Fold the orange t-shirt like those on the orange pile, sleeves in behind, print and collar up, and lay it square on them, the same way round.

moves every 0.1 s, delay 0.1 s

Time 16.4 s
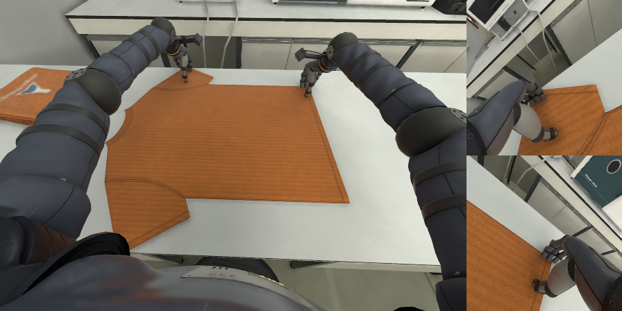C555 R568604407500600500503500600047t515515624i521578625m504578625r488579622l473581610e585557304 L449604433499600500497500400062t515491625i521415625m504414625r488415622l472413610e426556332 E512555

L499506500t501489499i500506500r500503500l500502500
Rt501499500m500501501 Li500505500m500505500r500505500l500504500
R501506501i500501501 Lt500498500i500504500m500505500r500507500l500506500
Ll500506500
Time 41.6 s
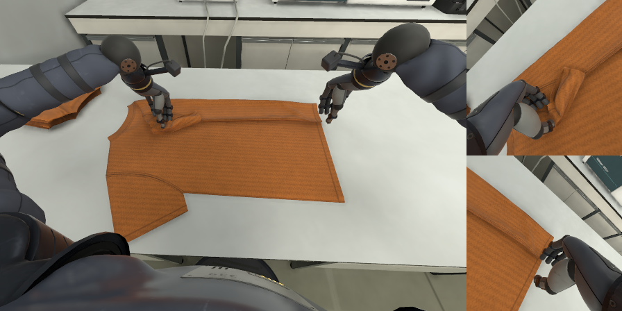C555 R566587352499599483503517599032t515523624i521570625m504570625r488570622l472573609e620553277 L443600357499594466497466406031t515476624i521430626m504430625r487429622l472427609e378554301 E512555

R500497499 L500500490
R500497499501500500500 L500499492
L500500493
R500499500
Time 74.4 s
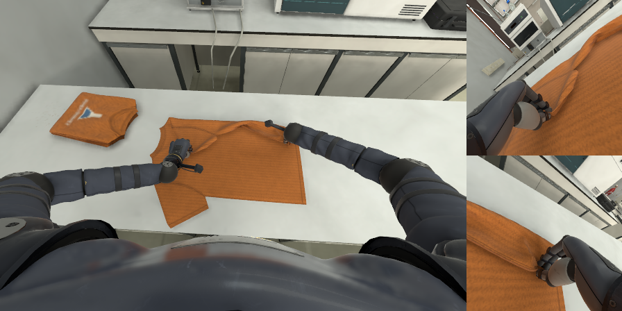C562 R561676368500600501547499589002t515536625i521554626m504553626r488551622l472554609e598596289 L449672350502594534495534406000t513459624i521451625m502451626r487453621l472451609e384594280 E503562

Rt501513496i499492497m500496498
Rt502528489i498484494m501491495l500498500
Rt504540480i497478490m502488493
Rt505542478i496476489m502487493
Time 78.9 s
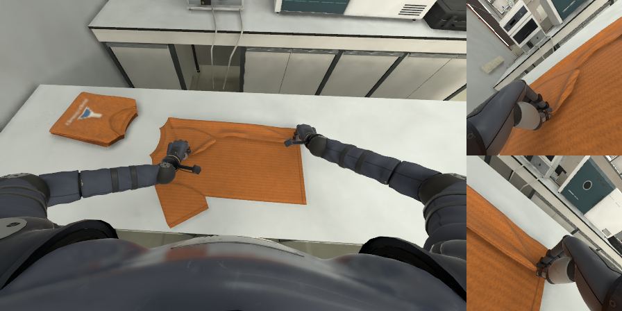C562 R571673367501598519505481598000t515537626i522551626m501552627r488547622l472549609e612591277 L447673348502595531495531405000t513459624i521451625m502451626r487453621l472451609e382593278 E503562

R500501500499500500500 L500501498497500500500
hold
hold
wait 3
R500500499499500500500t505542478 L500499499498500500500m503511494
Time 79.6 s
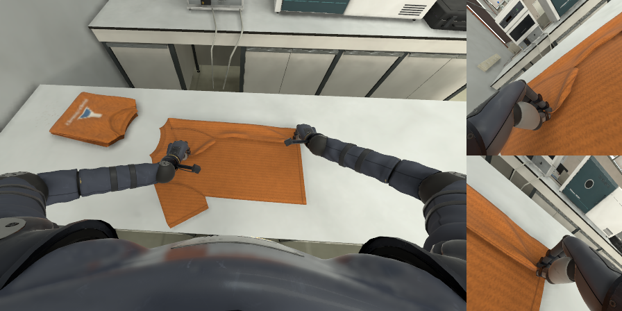C562 R571673367501598518505482598000t515537626i522551626m501552627r488547622l472549609e612591278 L446673347502596528495528404000t513459624i521451625m502451626r487453621l472451609e382593279 E503562

R500500499497500500500t503532485i498487494m503492495r499505500l499505501 L500499499497500500500t505475488i498512494m503505496r500495501l499495501
R500499499497500500500t501507495i499505499m502507498r499513501l498515501 L500499499496500501500t502498497i500492501m501489500r499483502l498485501
R500499499497500500500t500487499i500517501m502518499r499522501l499521501 L500499499496500501500t501517501i500481501m498481500r500479502l500478501
R500500498497500500500t500482499i500520499m502518499r500517500l500517500 L500498499496500500500t501522501i500479499m499484499r500479500l501483500
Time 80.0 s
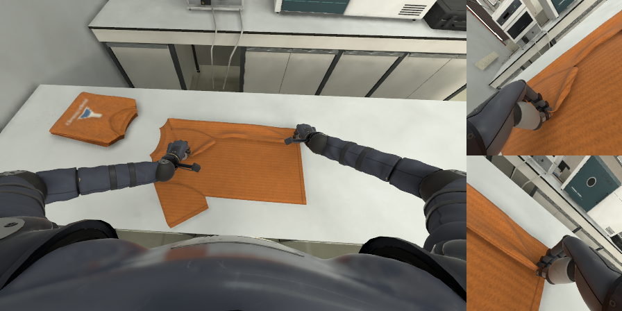C562 R571673366501599515505485599000t515538625i521553626m502553626r487552622l471554610e612590279 L446673347501597524495524403000t514458623i521448626m505447626r487447622l471445610e382592280 E503562

R500499499497500500500t500480501i500518499m502515500r501509499l501509499 L500498499496500500500t500521502i500483499m500485500r501489499l501491499
R500498499497500500500t500491500i500508499m501506500r501506499l502506499 L500499498496500500500t500509500i500492499m500493499r500495498l501495499
R500499499497500500500t500498500i500502500 L499499498496500500500t500502500i500498500m500497500r500499499
R500500499497500500500 L499499499496500500500t500499500
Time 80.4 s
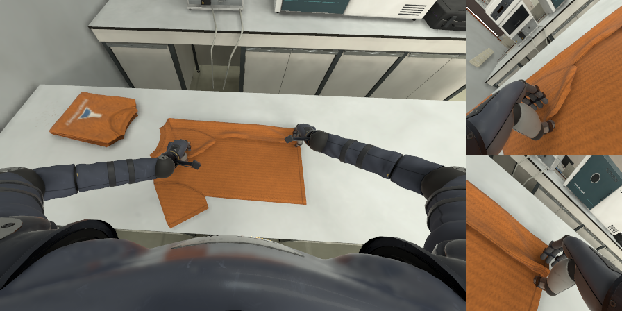C562 R571673366501599511505489599037t515521624i521573625m504572625r487569622l472572610e612588280 L446673346501598518495518402037t515479624i521427625m504428625r487428622l472428609e381590281 E503562

R500499499497500500500i500499500 L500499500497500500500e500494506
L500499499498500500500e500495505
Le500498502
L500500499
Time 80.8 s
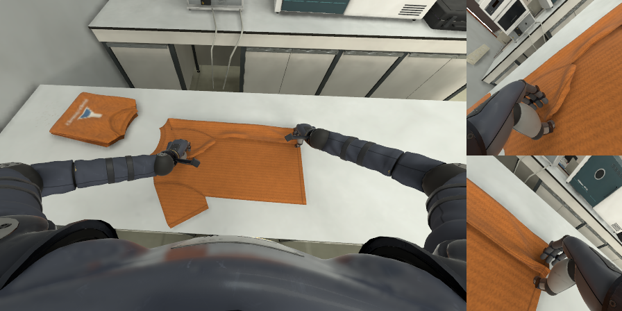C562 R571673365501600507505493600036t515521624i521572625m504572625r488572622l473574610e612587281 L446672345501599514495514401036t515478624i521428625m504428625r487428622l472426609e381588282 E503562

hold
R500498500 L500499500
R499492497 L500493497498500500500
R499485495499500501500 L500486494496500501500
R499480492498500501500e510486498 L500481491495501501500
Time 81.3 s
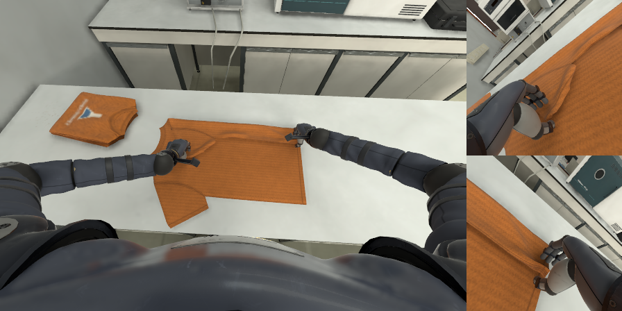C562 R571672365501600507505493600036t515521624i521572625m504572625r488572622l473574610e613586281 L446671345501599513495513401036t515478624i521428625m504428625r487428622l472426609e381587282 E503562

R499480490e510485498 L500481488495501500500
R498486487498500500500e509490495 L499487485495500500500
R498492485498501500500 L499494483496500501500
R498497481 L499498480497500500500
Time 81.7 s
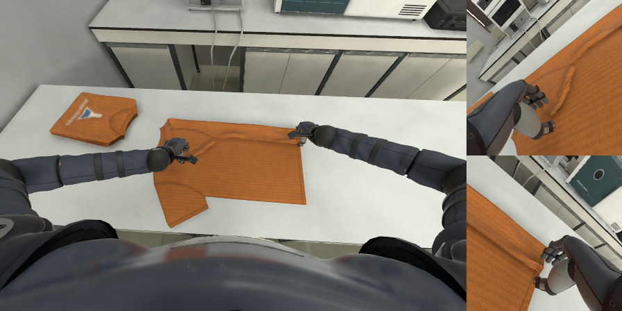C562 R570664360500600504505496600036t515521624i521572625m504572625r488572622l473574610e617581279 L446664340500600506494506400036t515478624i521428625m504428625r487428622l472426609e377583282 E503562

R498499477499500501500 L499499477
R497499473 L499499473499500500500
R498499469499500500500 L498500470
R497499466 L498500467
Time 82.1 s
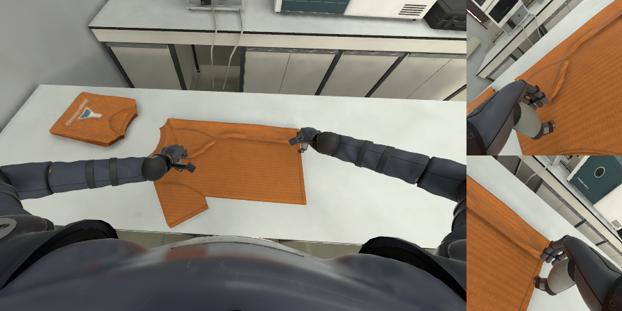C562 R569663351499600503506497600036t515521624i521572625m504572625r488572622l473574610e621581274 L445663330500600503494503400036t515478624i521428625m504428625r487428622l472426609e375582278 E503562

R497500465499500500500e510495484 L497500465499500500500
R497500463e509494484 L498500465e494497488
R497500463499500500500 L498501465499500500500e494497489
R497500462498500500500 L498501464499500500500e495498488
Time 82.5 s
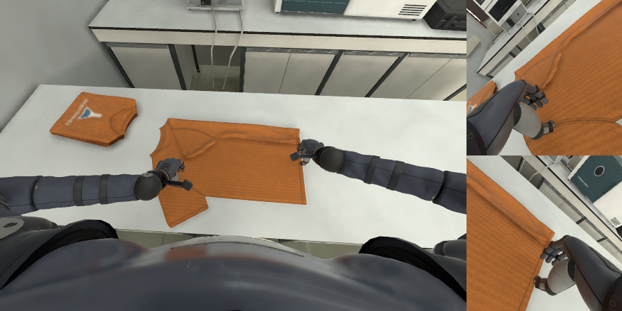C562 R568663336500600502506498600036t515521624i521572625m504572625r488572622l473574610e625579266 L444663315500600502494502400036t515478624i521428625m504428625r487428622l472426609e372581272 E503562

R497500463 L498501464
R497500465 L498500467
R497501467 L498501468
R498503469 L499503470
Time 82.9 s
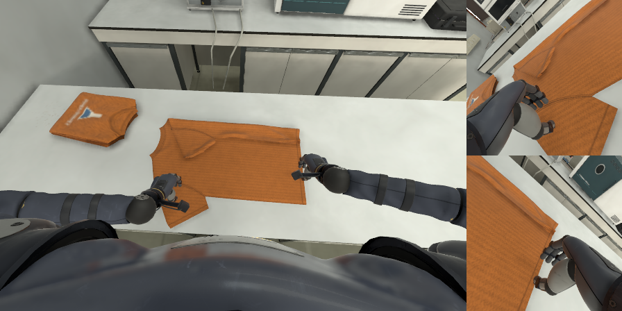C562 R567663320500600501506499600036t515521624i521572625m504572625r488572622l473574610e628578259 L444664300500600501494501400036t515478624i521428625m504428625r487428622l472426609e369581266 E503562

R498505471501500500500 L499505471501500500500
R498507473502500500500 L499506473502500500500
R498508475502500500500 L499507475
R498509476 L500508477501500500500
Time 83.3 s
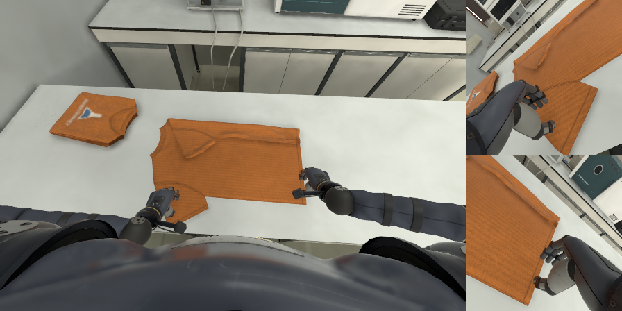C562 R566664307500600502506498600036t515521624i521572625m504572625r488572622l473574610e630578253 L443665288500600503494503400036t515478624i521428625m504428625r487428622l472426609e369582261 E503562

R498509478501500500500 L500508479502500500500e502507495
R498508482502500500500 L499507481e502506496
R498507485 L499506485501500500500e502505496
R499504491 L500504491
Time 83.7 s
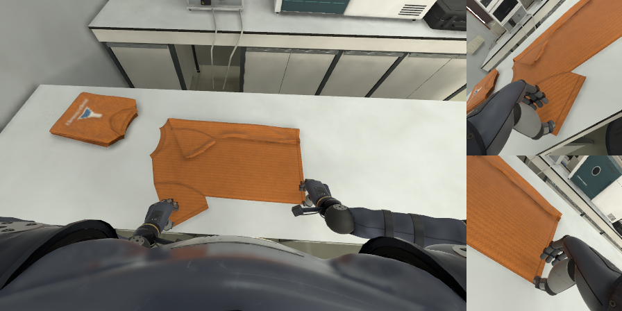C562 R565668298500600505506495600036t515521624i521572625m504572625r488572622l473574610e630579249 L443668278500600505494505400036t515478624i521428625m504428625r487428622l472426609e370585258 E503562

L500501497
hold
R500500500
R500501500
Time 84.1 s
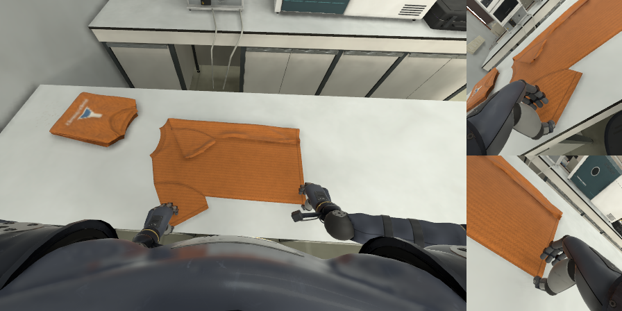C562 R565669296500600505506495600036t515521624i521572625m504572625r488572622l473574610e630580248 L443669276500600506494506400036t515478624i521428625m504428625r487428622l472426609e370586257 E503562

R500503500 L500503500
R501505501 L500506501
R501507501500499500500 L500507501
R501509502e498503505 L500508501
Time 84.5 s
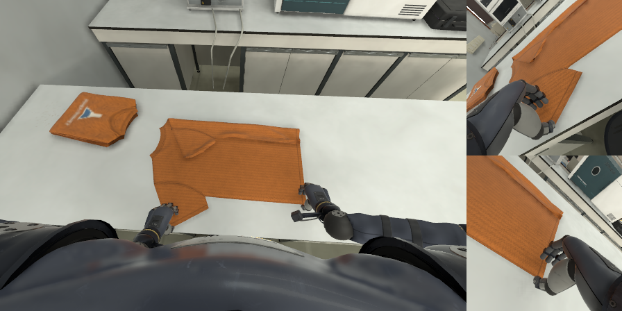C562 R565670296500600505506495600036t515521624i521572625m504572625r488572622l473574610e629580248 L443671276500600505494505400036t515478624i521428625m504428625r487428622l472426609e370586258 E503562

R501510502 L500509501
R501509502 L500509502
R501508501500500499500 L500508501
R501506501 L500506501
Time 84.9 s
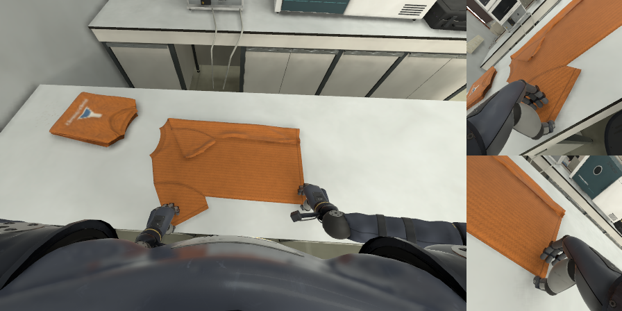C562 R565674296500600505505495600036t515521624i521572625m504572625r488572622l473574610e628582250 L443674277500600505494505400036t515478624i521428625m504428625r487428622l472426609e371588258 E503562

R501504501 L500503500
hold
hold
hold
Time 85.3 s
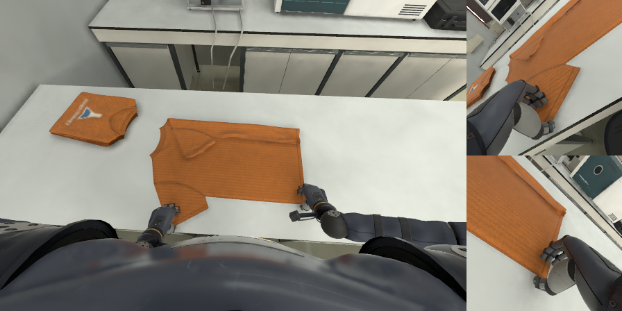C562 R566676297501600505505495600036t515521624i521572625m504572625r488572622l473574610e628583250 L443676277500600505494505400036t515478624i521428625m504428625r487428622l472426609e372589258 E503562

L499501500
R500501500 L499502501
R500502500 L500502501
R500503500 L500502500
L500502500
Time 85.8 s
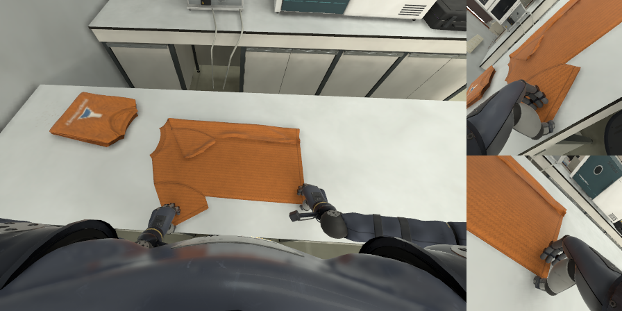C562 R566676297501600505505495600036t515521624i521572625m504572625r488572622l473574610e628583250 L443676277500600505494505400036t515478624i521428625m504428625r487428622l472426609e372589258 E503562

hold
R500502500
L500502501500499500500
hold
L500502500500500500500
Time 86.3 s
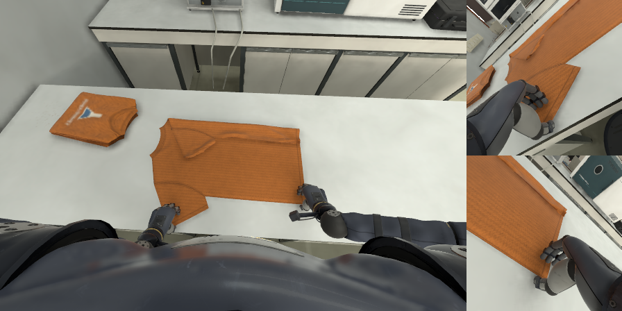C562 R565676297501600505505495600036t515521624i521572625m504572625r488572622l473574610e628583250 L443676277500600505495505400036t514478624i521428625m504428625r487428622l472426609e372589258 E503562

hold
Lt501501500
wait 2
R500502501t500505500i500496500m500495500r500495500l500496500 L500501501t501496500i500504500m500505500r500505500l500505500
R500502502 L500501502
R500502503i500496500m500495500r500495500 L500501504i500504500m500505500r500505500l500505500
R501502504t501505500i500496500m500495500r500495500l500495500 L500501504t500496500i500504500m500505500r500505500l500505500
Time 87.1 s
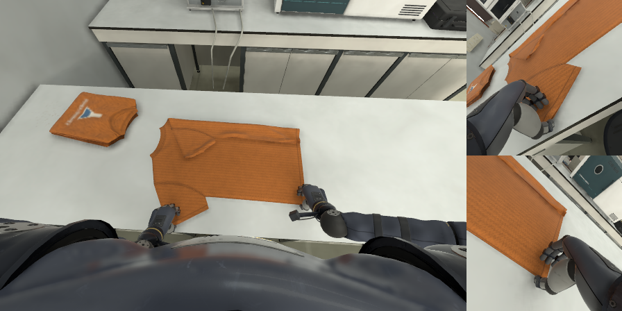C562 R565676297501600505505495600030t514524624i521569625m504568625r488568622l473571610e628583251 L443676278500600505495505400030t515476624i521431625m504432625r487432622l472430609e372589258 E503562

R501502504t501505500i500496500m500495500r500495500l500495500 L500501504i500504500m500505500r500505500l500505500
R501501504i500496500m500495500r500495500l500495500 L500502504t500496500i500504500m500505500r500505500l500505500
R500502504t500505500i500496500m500495500r500494500l500494500 L500501504t500496500i500504500m500505500r500505500l500506500
R500502504t500505500i500496500m500495500r500494500l500494500 L500501504i500504500m500505500r500505500l500506500
